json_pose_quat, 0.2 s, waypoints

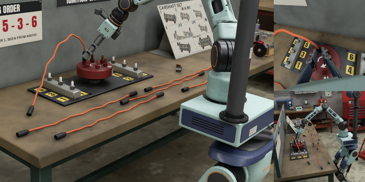R 689 14 132, 51 29 -81, 50 -87 0, 17. Base. Camera -655 1306 659, 60 -72 -35, -76 -65 5
{"arm": {"position": [0.689, 0.014, 0.132], "rotation": [0.078, -0.918, -0.247, -0.300], "gripper": 0.017}, "base": [0.000, 0.000, 0.000]}

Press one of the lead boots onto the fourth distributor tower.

{"arm": {"position": [0.689, 0.014, 0.134], "rotation": [0.079, -0.918, -0.248, -0.300], "gripper": 0.028}}
